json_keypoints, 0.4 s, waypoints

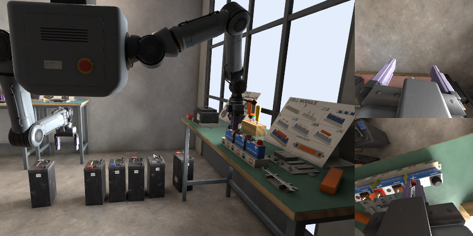R 279 -663 934, -1 0 -100, 100 6 -1, 12. L 454 259 751, 0 0 -100, 0 -100 0, 94. Base. Camera -770 -295 1175, 98 -7 -19, -6 -100 3
{"right": {"points": [280.3, -663.7, 1054.5, 263.5, -664.5, 934.6, 295.4, -662.5, 934.3]}, "left": {"points": [454.2, 258.8, 871.2, 454.2, 201.8, 751.2, 454.2, 315.8, 751.2]}, "base": [0.0, 0.0, 0.000]}

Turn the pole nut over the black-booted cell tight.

{"right": {"points": [286.1, -666.3, 1054.3, 278.9, -658.7, 934.4, 292.1, -673.7, 934.3]}, "left": {"points": [454.1, 258.7, 871.1, 454.1, 201.7, 751.2, 454.1, 315.7, 751.1]}}
